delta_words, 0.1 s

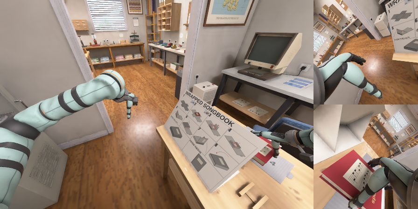R 491 473 292, -3 100 2, -48 -3 88, 81, tips 12 -18 99, 18 96 100, 4 95 102. L -124 315 392, 0 100 0, -14 0 -99, 81, tips 13 10 103, 18 -89 104, 3 -89 105. Base. Camera 573, -1 59 81, 100 2 0

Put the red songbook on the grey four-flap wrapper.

R right 12 down 24 away 44 tipaway 1 tipright 1t501517505i499488504m500493501 L right 0 tipaway 0 B500500500
